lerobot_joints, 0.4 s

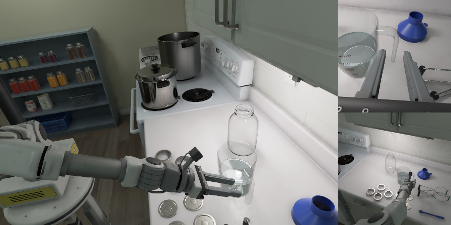R joints 73 60 59 96 14 -6 110, 660 -294 119, 88 0 -47, 0 -100 -1, 32. Torso joints 321. Camera 488 -666 613, 6 86 -51, 98 -14 -12
{"j1.pos": 73.3, "j2.pos": 60.3, "j3.pos": 59.3, "j4.pos": 96.4, "j5.pos": 14.3, "j6.pos": -5.9, "j7.pos": 109.7, "grip.pos": 39, "t1.pos": 321.3}

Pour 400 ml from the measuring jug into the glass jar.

{"j1.pos": 64.6, "j2.pos": 65.7, "j3.pos": 55.1, "j4.pos": 85.9, "j5.pos": 15.2, "j6.pos": -4.9, "j7.pos": 108.6, "grip.pos": 39, "t1.pos": 321.3}
